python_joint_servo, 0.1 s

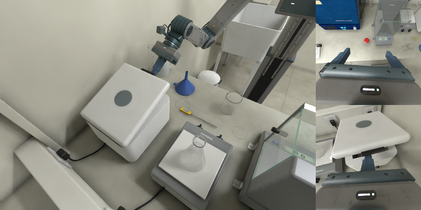R joints 28 25 97 16 -75 12, 728 -431 234, 75 -14 -64, -18 -98 0, 0. L joints 27 99 137 -87 74 41, 433 381 480, 58 -9 -81, -13 -99 2, 110. Torso joints 901. Camera 1114 -105 649, -49 -40 -78, -59 81 -5
right.servo_j([0.486, 0.434, 1.694, 0.272, -1.311, 0.207])
right.gripper.move(0.000)
left.servo_j([0.465, 1.726, 2.387, -1.519, 1.284, 0.721])
left.gripper.move(0.110)
torso.move(0.901)

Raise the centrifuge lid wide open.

right.servo_j([0.652, 0.411, 1.643, 0.264, -1.425, 0.167])
left.servo_j([0.456, 1.737, 2.385, -1.517, 1.272, 0.719])
